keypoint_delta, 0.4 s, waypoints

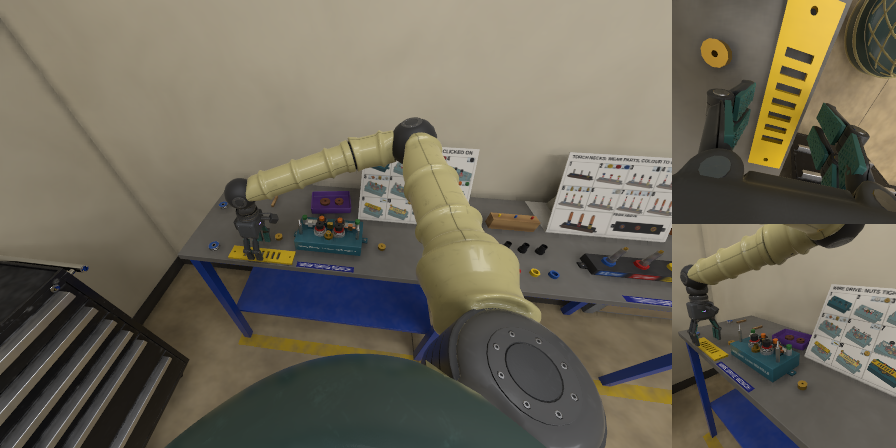R -266 648 535, 0 100 -1, -12 -1 -99, 72. Base. Head -35 45. Camera 697, 0 71 71, 100 0 0

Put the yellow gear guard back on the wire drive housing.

R499527500501500500500500500 B500500500 E501500
